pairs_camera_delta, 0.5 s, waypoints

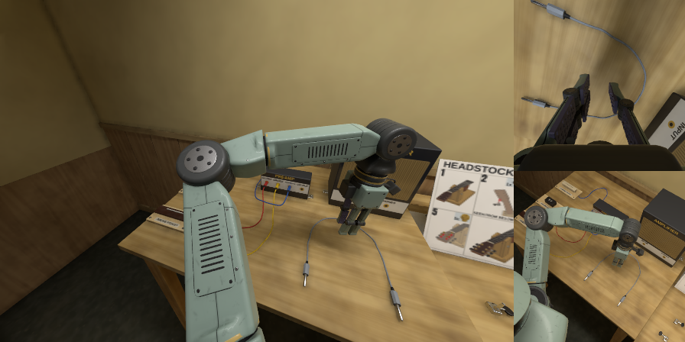R 243 144 471, -7 85 52, -2 -52 85, 28. Base. Camera 463, 0 -85 -52

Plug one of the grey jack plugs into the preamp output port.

position x=+42 y=+36 z=-58 rotation rx=-0.2 ry=-33.3 rz=-20.1 | base forward=+0 left=+0 turn_left=+0.0
